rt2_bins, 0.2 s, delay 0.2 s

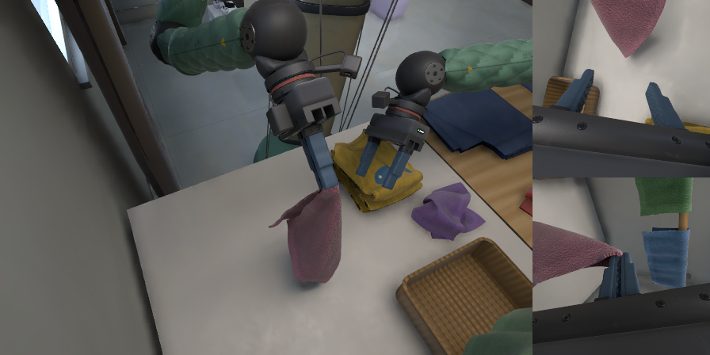R 804 -52 372, 73 43 -53, 46 27 85, 2. L 673 76 208, 70 -27 -66, -71 -42 -57, 70. Base. Camera 1041 -117 716, -56 -4 -83, -10 99 2

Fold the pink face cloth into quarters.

0 128 128 128 128 128 128 255 128 128 128 128 128 128 92 128 128 128
